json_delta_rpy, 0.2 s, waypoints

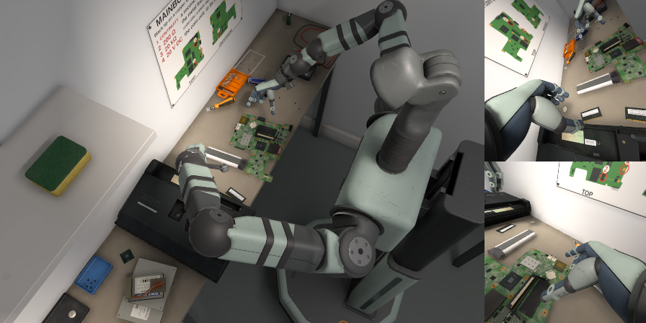R 481 -239 834, -8 56 -82, 99 11 -2, 54, tips 13 -6 105, 13 84 105, 5 37 63, -9 34 56. L 531 62 895, -6 -2 -100, -56 83 2, 51, tips 13 -9 105, 18 -72 106, 3 -74 105, -10 -75 102. Base. Camera 130 523 1971, 24 -42 -87, -90 -44 -4

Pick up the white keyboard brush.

{"right": {"position": {"x": 1.7, "y": -1.9, "z": -3.9}, "rotation": {"roll": 1.0, "pitch": 0.1, "yaw": 0.2}, "thumb": {"thumb_x": 0.0, "thumb_y": -0.1, "thumb_z": 0.2}, "index": {"index_x": 0.1, "index_y": 0.1, "index_z": -0.2}, "middle": {"middle_x": 0.0, "middle_y": 0.3, "middle_z": 0.4}, "ring": {"ring_x": 0.0, "ring_y": -0.6, "ring_z": -0.7}}, "left": {"position": {"x": 8.6, "y": -48.5, "z": -33.8}, "rotation": {"roll": -1.1, "pitch": 0.3, "yaw": -13.0}, "grip": 0.70, "thumb": {"thumb_x": -0.1, "thumb_y": 5.2, "thumb_z": -0.1}, "index": {"index_x": 0.0, "index_y": -0.7, "index_z": -0.1}, "middle": {"middle_x": 0.0, "middle_y": 0.5, "middle_z": 0.0}, "ring": {"ring_x": 0.0, "ring_y": 0.8, "ring_z": 0.0}}}
